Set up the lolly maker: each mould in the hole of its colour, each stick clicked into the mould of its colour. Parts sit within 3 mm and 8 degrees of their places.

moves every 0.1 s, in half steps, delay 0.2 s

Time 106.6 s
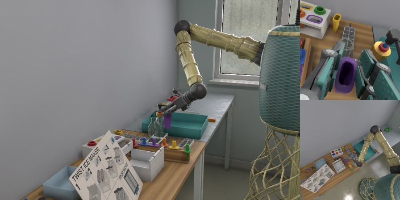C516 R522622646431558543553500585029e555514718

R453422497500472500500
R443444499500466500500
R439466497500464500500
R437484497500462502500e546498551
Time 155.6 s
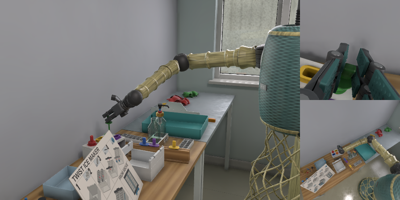C516 R436638652430558542552500586017e549571717

hold
hold
R500518498
R500538500
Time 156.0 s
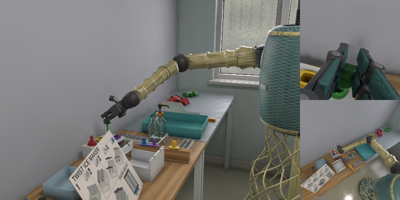C516 R435638653431558543553500585017e548571717

R502552500500500500500e501534492
R500554498e503532494
R500544498
R502530498
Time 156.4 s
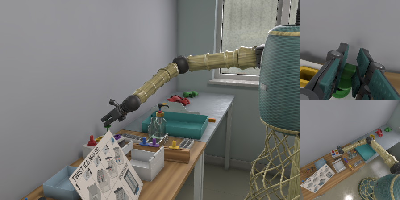C516 R435647653431558543553500585017e548577715

R502526498
R502524500
R500522500
R500522498
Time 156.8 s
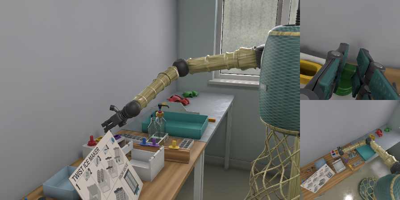C516 R435653653431557544553500585017e548579714

R498522498
R498520498
R500520500
hold
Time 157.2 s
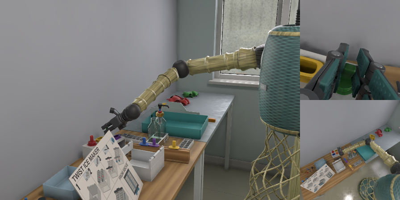C516 R435656653430557543553500585017e548581713

hold
R500510498
R502502498500500498512
R502500498
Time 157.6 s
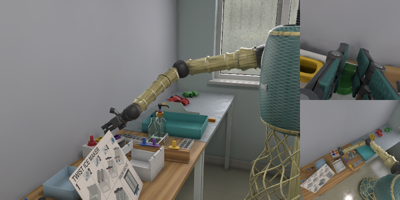C516 R435656653430557544553500585017e548580713

hold
R502498502
hold
hold
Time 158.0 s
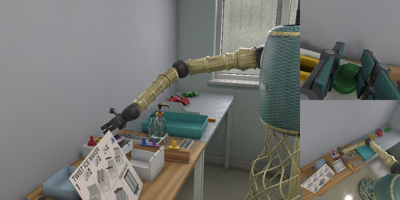C516 R435656652431558543553500585029e548580713

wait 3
R500498498
R500498498
hold
hold
